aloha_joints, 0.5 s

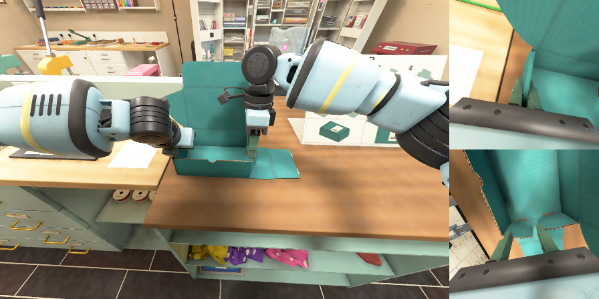R joints 133 19 -88 79 105 -100 -23, 545 -77 939, -12 1 -99, 99 -9 -13, 50. L joints 139 36 -105 112 64 -71 79, 591 133 902, 59 -3 -81, -6 -100 -1, 9. Torso joints 312. Base. Head 0 42. Camera 223 -1 1220, 74 0 -67, 0 -100 0
[2.419, 0.625, -1.825, 1.951, 1.118, -1.239, 1.381, 0.08, 2.322, 0.325, -1.534, 1.375, 1.832, -1.743, -0.403, 0.45, 0.312, 0.000, 0.000, 0.000, 0.000, 0.734]

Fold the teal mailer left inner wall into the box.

[2.382, 0.616, -1.854, 1.932, 1.090, -1.222, 1.378, 0.00, 2.321, 0.317, -1.535, 1.355, 1.830, -1.744, -0.415, 0.45, 0.311, 0.000, 0.000, 0.000, 0.002, 0.734]
